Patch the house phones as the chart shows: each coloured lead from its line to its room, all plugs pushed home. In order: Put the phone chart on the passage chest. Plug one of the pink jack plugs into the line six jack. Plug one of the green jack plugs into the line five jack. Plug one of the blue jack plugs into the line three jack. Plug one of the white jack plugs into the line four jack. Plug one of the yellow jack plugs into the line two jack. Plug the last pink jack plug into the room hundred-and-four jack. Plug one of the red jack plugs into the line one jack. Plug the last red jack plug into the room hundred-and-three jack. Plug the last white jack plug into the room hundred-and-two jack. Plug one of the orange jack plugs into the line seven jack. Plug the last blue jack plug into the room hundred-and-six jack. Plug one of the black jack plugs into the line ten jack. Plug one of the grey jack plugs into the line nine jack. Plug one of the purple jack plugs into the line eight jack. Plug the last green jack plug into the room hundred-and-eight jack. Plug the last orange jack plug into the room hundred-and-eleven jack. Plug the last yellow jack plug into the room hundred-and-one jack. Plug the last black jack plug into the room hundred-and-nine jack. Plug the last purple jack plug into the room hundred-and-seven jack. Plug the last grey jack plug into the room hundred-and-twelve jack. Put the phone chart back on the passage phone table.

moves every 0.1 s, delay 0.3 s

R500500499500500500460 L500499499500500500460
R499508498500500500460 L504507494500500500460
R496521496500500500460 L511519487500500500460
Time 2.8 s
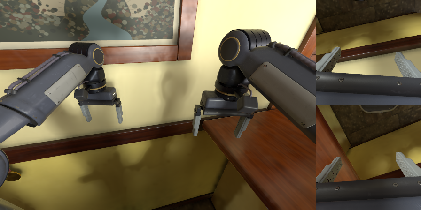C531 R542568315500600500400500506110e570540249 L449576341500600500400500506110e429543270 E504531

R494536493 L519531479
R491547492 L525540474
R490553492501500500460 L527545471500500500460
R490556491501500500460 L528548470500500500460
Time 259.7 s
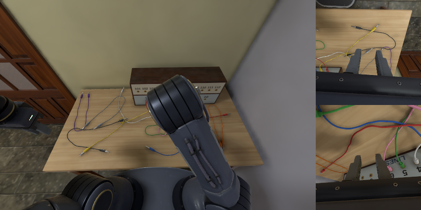C552 R544667350527587542417500555029e510550290 L401600295500599511400500504028e414547211 E500552

R571499504500525500500
R567500510500523500500e535510530
R565500518500520500500
R564499526500517499500
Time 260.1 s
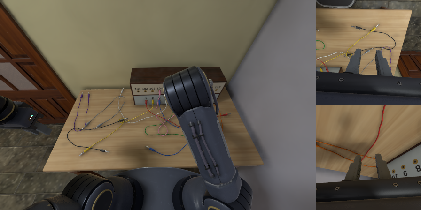C552 R569667351540587530440500580029e518552298 L401600295500599511400500504028e414547211 E500552

R559499534500512499500
R553499537500509500500
R541500532501506500500
R529499523501504500500
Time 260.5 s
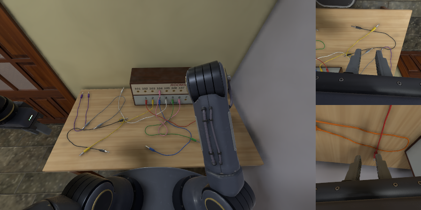C552 R596667358547587517466500594029e533557311 L401600295500599511400500504028e414547211 E500552

R514499512
R505499504
hold
hold
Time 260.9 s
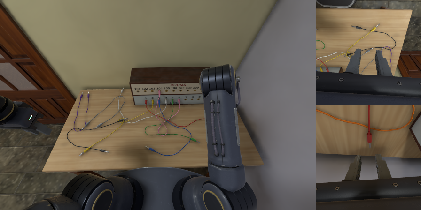C552 R614667372548587512476500597029e546566320 L401600294500599511400499504028e414547211 E500552

hold
hold
R499499500500501500500
hold
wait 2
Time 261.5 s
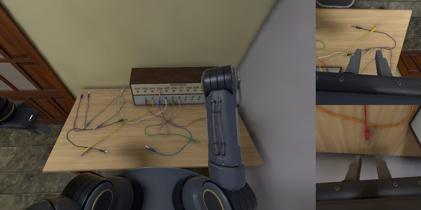C552 R615667372548587512476500597029e546566320 L401600294500599511400499504028e414547211 E500552

R505511499
R509524500
R513535500500501500500
R512537501
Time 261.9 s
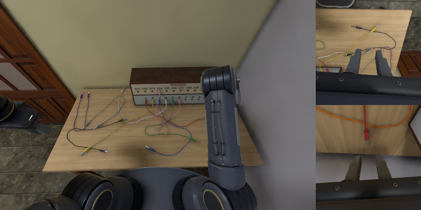C552 R614667373549587512477500597029e546566320 L401600295500599511400499504028e414547211 E500552

R509533500501501500500
R506528500
R502522500
R501519499500500500500
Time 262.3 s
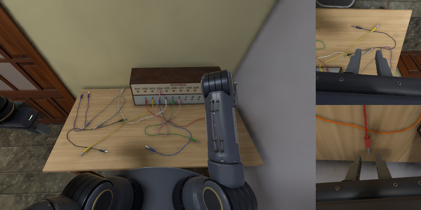C552 R619679373549587511478500597029e550575325 L401600295500599511400499504028e414547211 E500552

R500511499
R500504499
hold
R500499499500500500472
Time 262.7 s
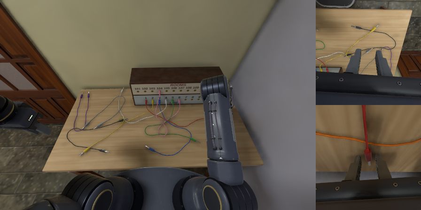C552 R620689373549587511478500598029e551583329 L401600294500599511400499504028e414547211 E500552

hold
hold
hold
hold
hold
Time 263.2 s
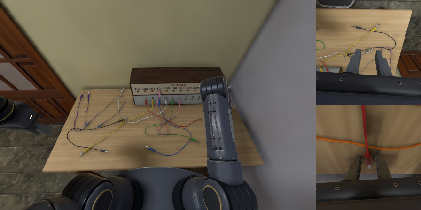C552 R620691373549587511478500598029e551584329 L401600294500599511400499504028e414547211 E500552

hold
hold
R501485494
R500470490
R496458489
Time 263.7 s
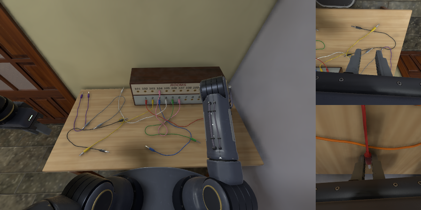C552 R620691373549587511478500598013e551584329 L401600294500599511400499504028e414547211 E500552

R490455489500499500500
R478451493500496500500
R465448497500494500500
R455451500499491500500
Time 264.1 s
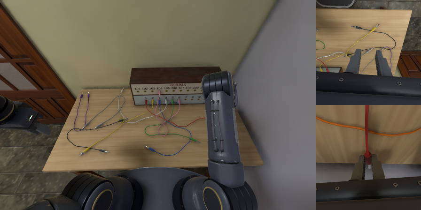C552 R619678370549587511478500598013e550575325 L401600294500599511400499504028e414547211 E500552

R450456501499489500500
R445462502500486500500
R440467502500482500500
R435476503500478500500
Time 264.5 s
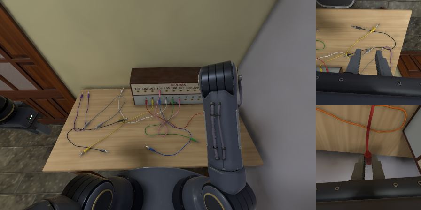C552 R604658369547587516468500595013e541559314 L401600295500599511400499504028e414547211 E500552

R434484503500476500500
R430492504500474500500
R430496503500473500500
R430499503500472500500
